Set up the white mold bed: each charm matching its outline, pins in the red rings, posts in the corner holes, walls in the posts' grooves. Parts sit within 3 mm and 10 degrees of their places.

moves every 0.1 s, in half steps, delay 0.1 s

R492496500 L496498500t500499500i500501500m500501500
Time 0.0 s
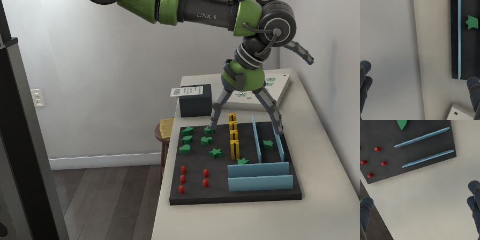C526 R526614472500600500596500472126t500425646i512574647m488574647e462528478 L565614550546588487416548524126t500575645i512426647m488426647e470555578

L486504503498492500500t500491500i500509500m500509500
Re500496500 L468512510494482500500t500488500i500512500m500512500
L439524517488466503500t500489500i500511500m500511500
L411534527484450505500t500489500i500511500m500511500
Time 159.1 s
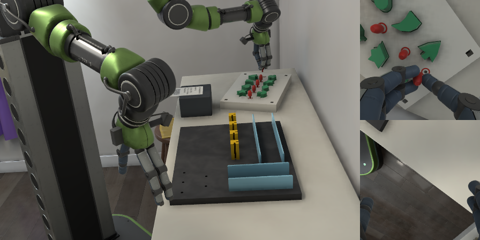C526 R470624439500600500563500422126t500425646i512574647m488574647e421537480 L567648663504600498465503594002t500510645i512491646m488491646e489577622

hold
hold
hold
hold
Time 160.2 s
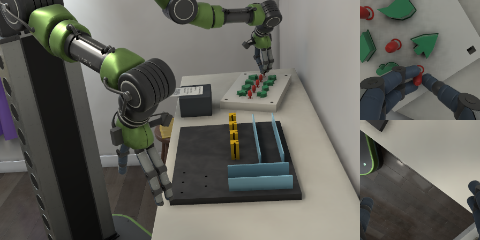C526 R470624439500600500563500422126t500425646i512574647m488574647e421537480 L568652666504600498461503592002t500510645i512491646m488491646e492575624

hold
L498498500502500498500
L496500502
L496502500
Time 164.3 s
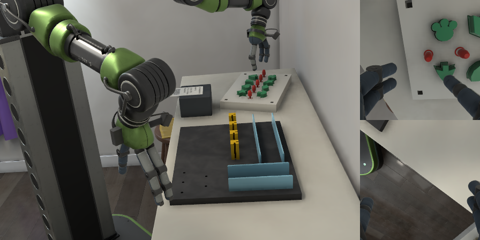C526 R470624439500600500563500422126t500425646i512574647m488574647e421537480 L564646670503600508450508414064t500542646i512460647m488460647e500564640

L490492507500418498500
L490494509502418498500
L490494507502418498500
L492496506502420498500
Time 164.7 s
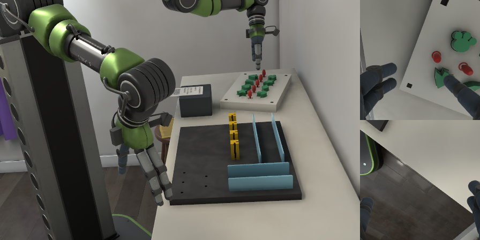C526 R470624439500600500563500422126t500425646i512574647m488574647e421537480 L563646672499600509495509400064t500542646i512460647m488460647e494570639

L492496506500420498500
L490498507500422498500
L492500506500426498500
L494502504502440500500
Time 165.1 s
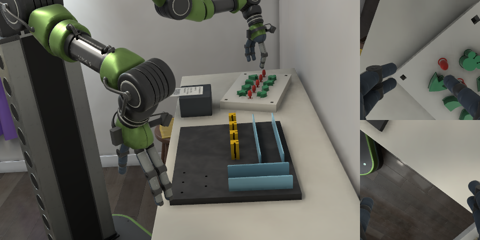C526 R470624439500600500563500422126t500425646i512574647m488574647e421537480 L562645673496600508536509407064t500542646i512460647m488460647e487575636

L496502502502454500500
L496502500502472500500
L496500500
hold
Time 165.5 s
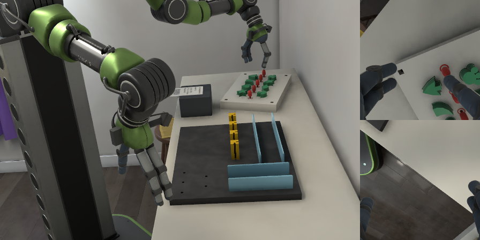C526 R470624439500600500563500422126t500425646i512574647m488574647e421537480 L562646673494600508562510422064t500542646i512460647m488460647e484577634

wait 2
L496502500
L496506500
L496512500498500498500
L496518500
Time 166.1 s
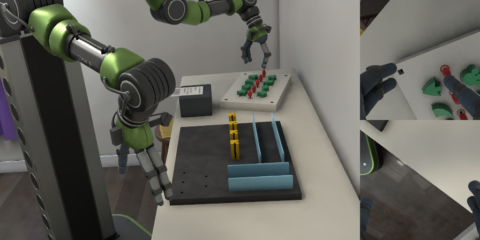C526 R470624439500600500563500422126t500425646i512574647m488574647e421537480 L562647673494599508563510423064t500542646i512460647m488460647e483577634

L494522500
L492526500
L490534501
L490540499
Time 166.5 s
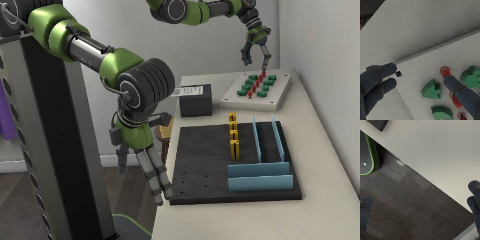C526 R469624439500600500563500422126t500425646i512574647m488574647e421537480 L562649673496600507563508423065t500542645i512460647m488460647e483577635

L490542499t500499500
L490542499
L492534500
hold
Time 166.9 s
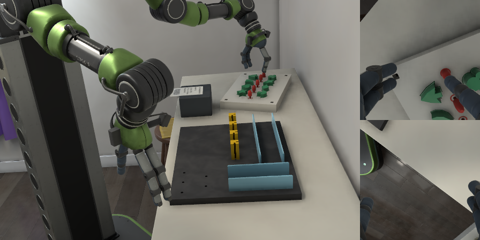C526 R469624439500600500563500422126t500425646i512574647m488574647e421537480 L562651673497600505563506423065t500542644i512460647m488460647e483577635

Lt500498502
hold
Lt500498503
hold
L492514500507500510500
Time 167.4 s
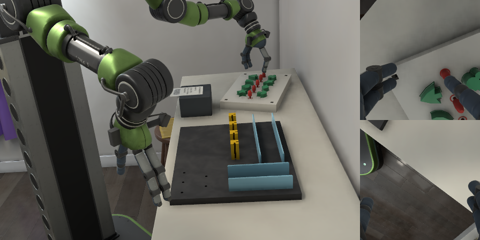C526 R469624439500600500563500422126t500425646i512574647m488574647e421537480 L562652673498600504563505423065t500542644i512460647m488460647e484577635

L496484502
L493468488t500497502
L486462465
L477468441t500499500
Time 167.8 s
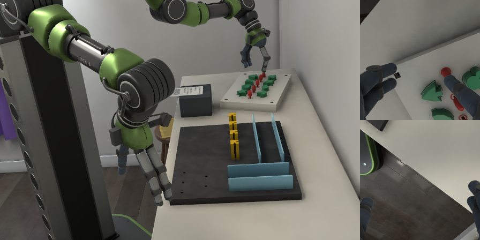C526 R470624439500600500563500422126t500425646i512574647m488574647e421537480 L561650673495600506563507423064t500542647i512460647m488460647e483578634

L466484428t500501499
L470502438
L480514461t500501499
L491524484
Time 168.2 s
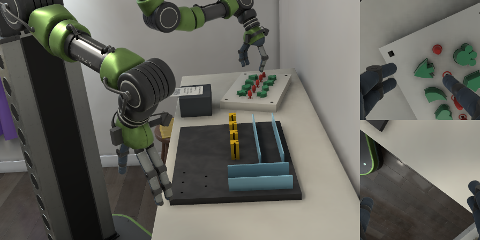C526 R470624439500600500563500422126t500425646i512574647m488574647e421537480 L558646664494600507563509423063t500541647i512460647m488460647e476583627

L494528498
L490532503
L486540503t500501500
L488540503
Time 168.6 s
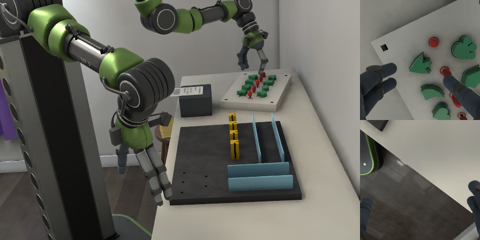C526 R469624439500600500563500422126t500425646i512574647m488574647e421537480 L557649660495600507563508423064t500541645i512460647m488460647e475583626

L490538501
L490536501t500501501
hold
Lt500502502
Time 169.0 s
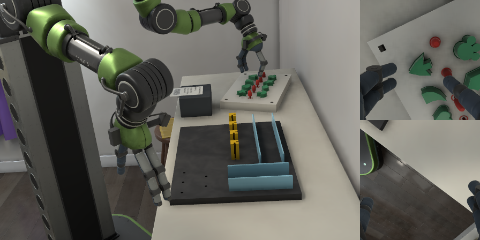C526 R469624439500600500563500422126t500425646i512574647m488574647e421537480 L556651661497600506563506423063t500541644i512460647m488460647e475583626

hold
Lt500502503
hold
L492530500
L496504500
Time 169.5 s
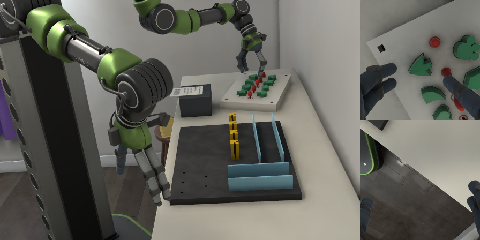C526 R469624439500600500563500422126t500425646i512574647m488574647e421537480 L556651661498600505563505423063t500541645i512460647m488460647e474583626

L500478496
L493468474t500502502
L483466451
L472478433t500499499
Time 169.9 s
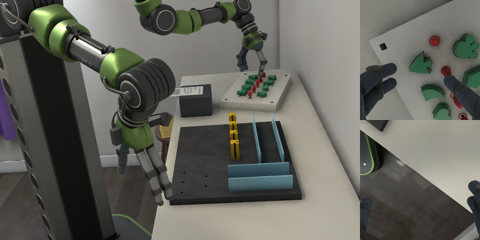C526 R470624440500600500563500422126t500425646i512574647m488574647e421537480 L556649660495600506563508423065t500543647i512460647m488460647e474584625

L468492432
L475508451
L487518475
L492526492
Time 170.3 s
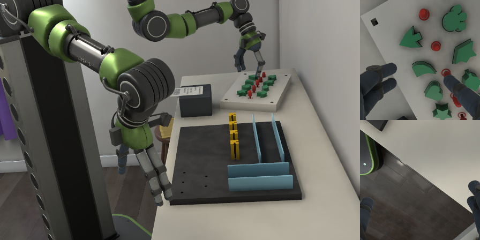C526 R469624439500600500563500422126t500425646i512574647m488574647e421537480 L552647649494600508563510423064t500542646i512460647m488460647e467587619

L494528500
L488536503
L486542503
L488542503
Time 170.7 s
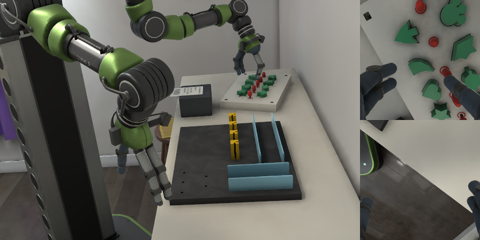C526 R469624439500600500563500422126t500425646i512574647m488574647e421537480 L551648648496600507563508423065t500542645i512460647m488460647e466587619

L490540503
Lt500498501
L490536503
hold
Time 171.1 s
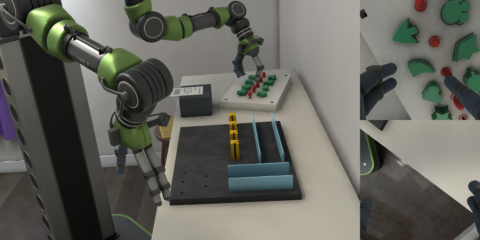C526 R469624439500600500563500422126t500425646i512574647m488574647e421537480 L551651648498600505563505423065t500542645i512460647m488460647e466587619

L492534502
Lt500499502
hold
L494518502t500500503
L498490502
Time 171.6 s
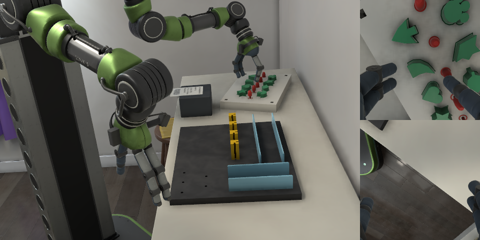C526 R469624439500600500563500422126t500425646i512574647m488574647e421537480 L551651648499600504563504423064t500541644i512460647m488460647e466587619

L495474488
L488470465
L477474443t500500499
L468486430
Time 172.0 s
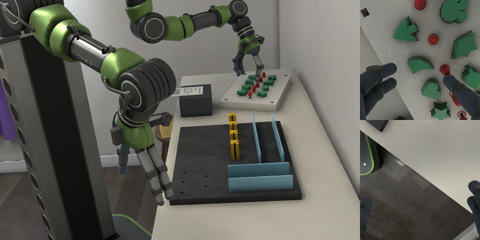C526 R470624440499600500563500422126t500425646i512574647m488574647e421537480 L551649646495600506563508423064t500541647i512460647m488460647e465587617

L469500440
L480514463
L489522485
L496526498
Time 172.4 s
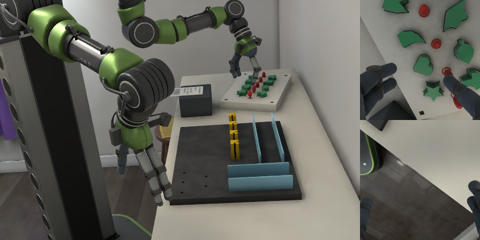C526 R469624439500600500563500422126t500425646i512574647m488574647e421537480 L546648636494600508563510423064t500541646i512460647m488460647e458589613

L494530502t500501500
L492534502
L490536503
L492536502
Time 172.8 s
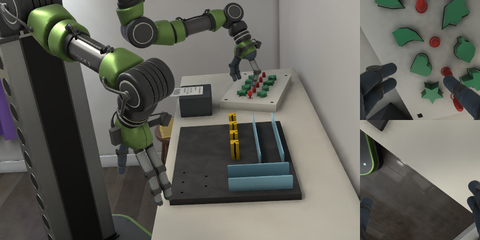C526 R469624439500600500563500422126t500425646i512574647m488574647e421537480 L546650636496600506563508423064t500541645i512460647m488460647e458589613

L492534502
L492534502t500503502
hold
Lt500504502
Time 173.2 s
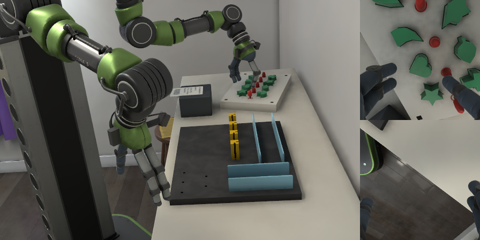C526 R469624439500600500563500422126t500425646i512574647m488574647e421537480 L546651636498600505563505423062t500539644i512460647m488460647e458589613

hold
Lt500505503
L494526502
L496502502t500506503
L498478496
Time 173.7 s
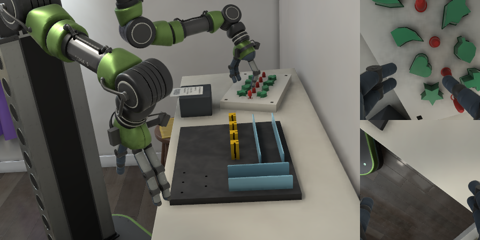C526 R469624439500600500563500422126t500425646i512574647m488574647e421537480 L546651636498600505563505423063t500540645i512460647m488460647e457589613

L493470474
L483468451
L470478434t500498499
L464492430
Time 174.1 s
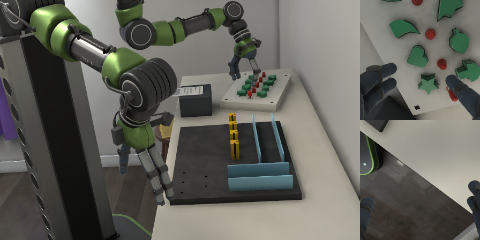C526 R470624439499600500563500422126t500425646i512574647m488574647e421537480 L545647631494600507563509423068t500545647i512460647m488460647e456589611

L473508449t500497499
L487518475
L496526494t500499499
L498528502
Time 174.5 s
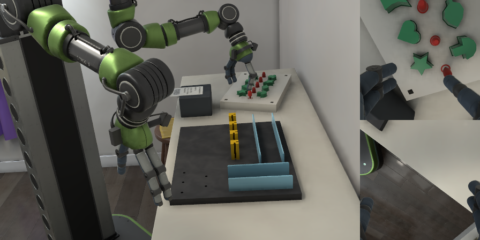C526 R469624439500600500563500422126t500425646i512574647m488574647e421537480 L541647623495600508563509423064t500541646i512460647m488460647e450590609

L496536504
L494542506
L492546506
L490546507t500498502
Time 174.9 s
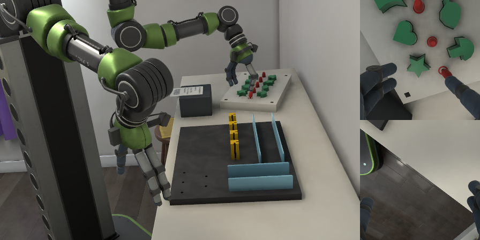C526 R469624439500600500563500422126t500425646i512574647m488574647e421537480 L542649623497600505563506423067t500545644i512460647m488460647e450590609

L490542507
Lt500494503
Lt500493503
Lt500492503
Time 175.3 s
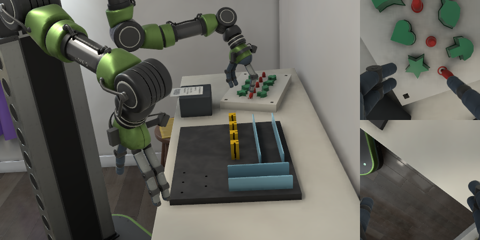C526 R468624439500600500563500422126t500425646i512574647m488574647e421537480 L541650622500600503563503422069t500546644i512460647m488460647e449590609

Lt500491503
Lt500491503
L491540511t500490503
L489540513t500490502
L487542515t500489502
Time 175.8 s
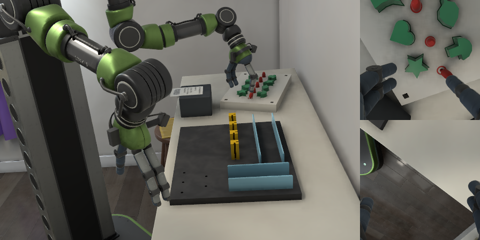C526 R469624439500600500563500422126t500425646i512574647m488574647e421537480 L542650622500600503563502422068t500545646i512460647m488460647e449590609

L485542517t500488501
L485542517t500487501
Lt500485501
Lt500483501
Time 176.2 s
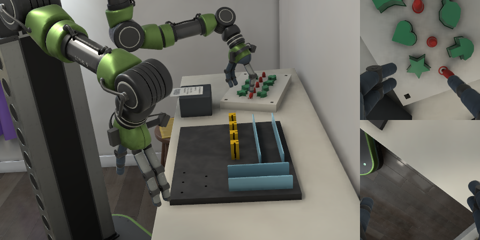C526 R469624439500600500563500422126t500425646i512574647m488574647e421537480 L541650623501600502562501422071t500548646i512460647m488460647e449590609

Lt500481500
Lt500480500
Lt500479500
Lt500478499
Lt500477499
